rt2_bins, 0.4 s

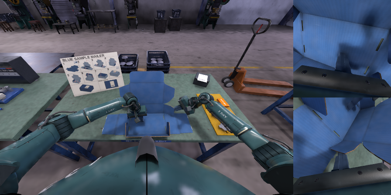R 515 -184 50, 22 65 -73, 48 58 66, 0. L 454 32 15, 1 -26 -97, 0 97 -26, 0. Base. Head 0 46. Camera 107 0 585, 70 0 -72, 0 -100 0

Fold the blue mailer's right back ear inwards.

0 109 148 136 98 95 146 255 128 128 128 128 128 128 255 128 128 128 128 128
